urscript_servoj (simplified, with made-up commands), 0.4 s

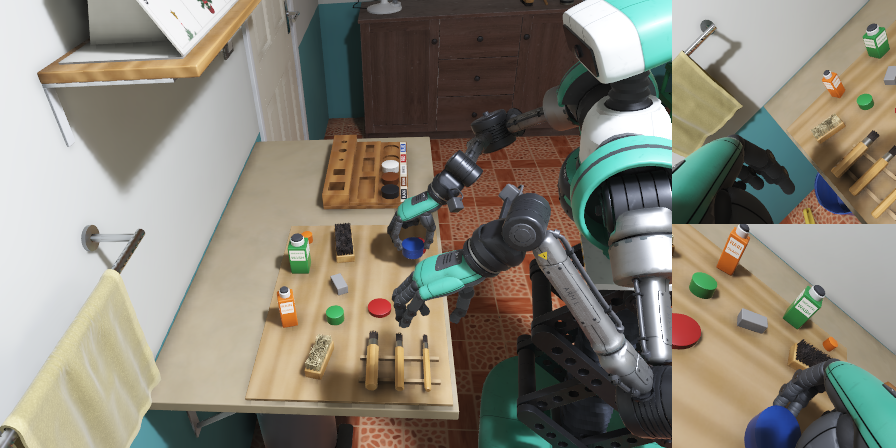R joints 61 28 -73 121 24 -94 72, 433 14 75, 1 0 -100, 99 12 1, 45, tips 15 15 125, 24 75 126, 7 74 125, -10 43 56, -22 42 51. L joints -8 53 59 134 76 -105 11, 334 419 263, 0 -1 -100, -100 2 0, 41, tips 16 -22 124, 21 -67 125, 4 -90 125, -12 -91 122, -27 -92 108. Torso joints 239. Base. Camera 286 1014 857, 26 -77 -58, -96 -26 -8
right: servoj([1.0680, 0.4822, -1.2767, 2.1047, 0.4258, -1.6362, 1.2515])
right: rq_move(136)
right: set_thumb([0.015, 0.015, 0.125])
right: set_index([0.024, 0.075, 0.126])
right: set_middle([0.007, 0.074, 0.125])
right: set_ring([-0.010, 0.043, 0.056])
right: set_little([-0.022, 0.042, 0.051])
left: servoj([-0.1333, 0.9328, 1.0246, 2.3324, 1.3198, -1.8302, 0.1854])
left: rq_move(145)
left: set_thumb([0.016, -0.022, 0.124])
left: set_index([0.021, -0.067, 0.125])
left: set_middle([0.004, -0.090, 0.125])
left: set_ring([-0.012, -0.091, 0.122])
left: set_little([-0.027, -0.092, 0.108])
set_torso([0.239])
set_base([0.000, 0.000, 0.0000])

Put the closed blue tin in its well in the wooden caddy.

right: servoj([1.0422, 0.7862, -1.1626, 2.2044, 0.5278, -1.5069, 1.1765])
right: rq_move(175)
right: set_thumb([0.016, 0.032, 0.122])
right: set_index([0.023, 0.067, 0.124])
right: set_middle([0.006, 0.066, 0.123])
right: set_little([-0.021, 0.042, 0.051])
left: servoj([-0.1317, 0.9352, 1.0261, 2.3326, 1.3218, -1.8320, 0.1871])
left: rq_move(146)
set_torso([0.238])
set_base([0.000, 0.000, 0.0002])
